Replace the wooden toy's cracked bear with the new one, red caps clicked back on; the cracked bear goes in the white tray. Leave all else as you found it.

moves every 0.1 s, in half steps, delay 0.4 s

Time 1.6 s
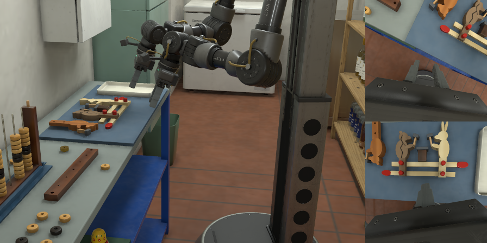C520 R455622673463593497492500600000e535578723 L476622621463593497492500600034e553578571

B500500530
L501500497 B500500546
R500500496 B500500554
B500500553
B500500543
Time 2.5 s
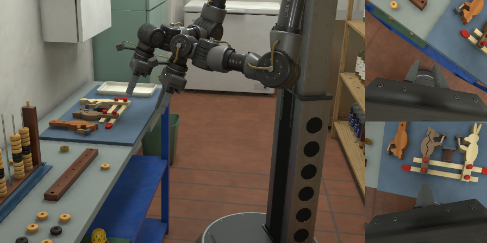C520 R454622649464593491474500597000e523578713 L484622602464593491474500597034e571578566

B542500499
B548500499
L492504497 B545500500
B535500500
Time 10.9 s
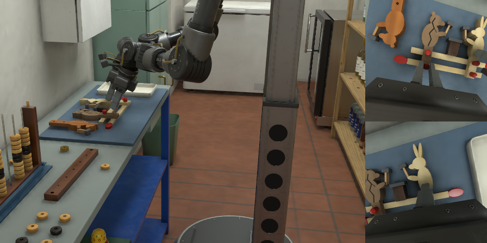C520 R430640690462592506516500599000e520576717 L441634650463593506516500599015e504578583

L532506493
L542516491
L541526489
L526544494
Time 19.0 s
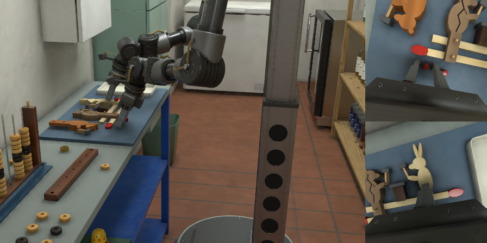C520 R430640690462592506517500599000e520576717 L447645636463593506517501599034e513579572

L489442501497506499500
L482448500493520499500
L468470498484540499500
L461492497479556499500
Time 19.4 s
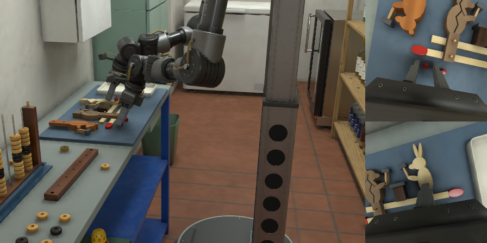C520 R430640690462592506517500599000e520576717 L447641636463593506517501599034e513579571

L456502497477562498500
L456506497475564499500
L454504496476564501500
L454504496476564501500
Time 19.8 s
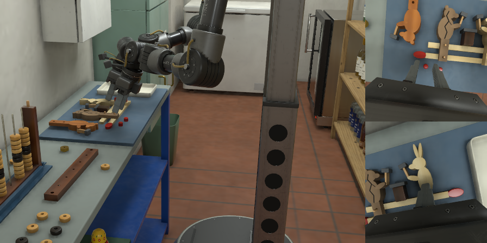C520 R430640690462592506517500599000e520576717 L445632636464593506532506595034e512579572

L454504496476564501500
L455504495477564498503
L455504495479564497500
L456504497479566499507
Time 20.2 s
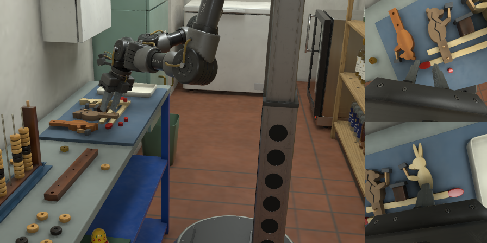C520 R430640690462592506517500599000e520576717 L436632635466594505570521568034e507578576

L456504497479566499500
L455504495479564499503
L455504495479564499500
L455506495479566499503
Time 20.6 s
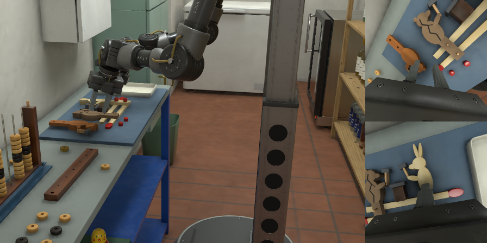C520 R430640690462592506517500599000e520576717 L426632634469595505594530518041e495575579

L455506495481566498500
L455504495481564498500
L456504497481566498500
L456504497483566497500
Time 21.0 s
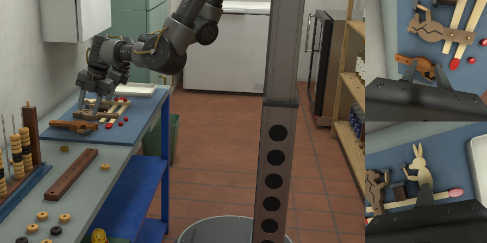C520 R430640690462592506517500599000e520576717 L419632633471596504592529474044e485571579

L455504495484566499500
L456504497484566499500
L455504495483566497500
L454504498483566497500
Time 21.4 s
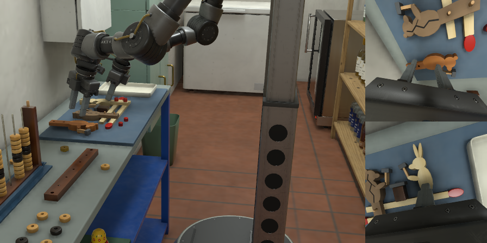C520 R430640690462592506517500599000e520576717 L411633632473596504568522430047e471562579

L456504497486562498500
L465504497488552499500
L474502497491536500500
L482504500494522501500
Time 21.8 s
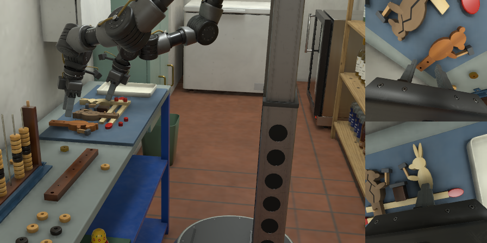C520 R430640690462592506517500599000e520576717 L402633631476597504527511404047e460552582

L489504501497510499500
L494504501
hold
hold
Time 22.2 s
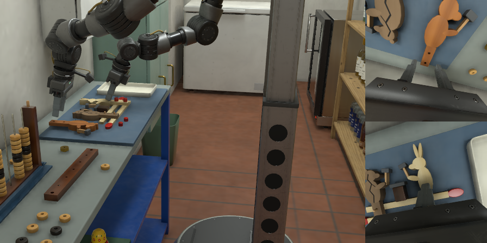C520 R430640690462592506517500599000e520576717 L395633630478598504488501401047e453544587

hold
hold
L496506502
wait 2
L496504500
hold
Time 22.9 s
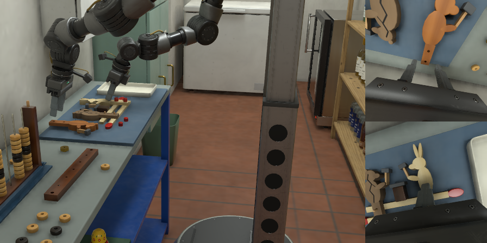C520 R430640690462592506517500599000e520576717 L395633630479598504485500401047e453544588

hold
R498520501 L494520501
R500512500 L493534499
R500506500 L494540501499502498500
R500498500 L496538500
R500482500 L498528501
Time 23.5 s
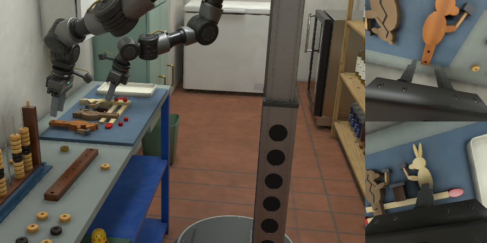C520 R430640690462592506517500599000e520576717 L395634630479598504485500401047e453544588

R500466496500500500510 L502520499498500501460
R503460479500500500508 L503508501498500501460
R505466455500500500520 L500504500500500500460
R508482429 L499502498500500500463
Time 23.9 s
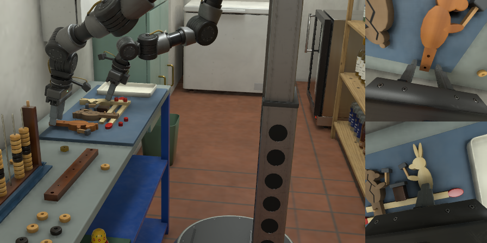C520 R430639690463593506516500599000e521577717 L394642630480598503484500401047e453545594

R512496410500500500527
R516502401
R514502406
R509502442e481490480
